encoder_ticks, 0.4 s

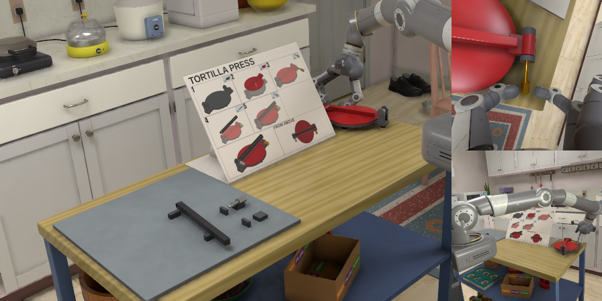R joints 19 78 -8 32 3 92 -80, 796 -165 15, 6 38 -92, 91 36 21, 26, tips 0 -26 158, 30 124 158, 0 23 160, -30 123 158. Torso joints 744. Camera -687 1150 734, 79 -47 -40, -54 -84 -8
2259,2941,1962,2411,2085,3092,1132,26,0,-26,158,30,124,158,0,23,160,-30,123,158,744

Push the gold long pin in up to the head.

2260,2931,1961,2418,2083,3096,1130,44,0,-36,160,30,125,157,0,36,164,-30,126,156,744
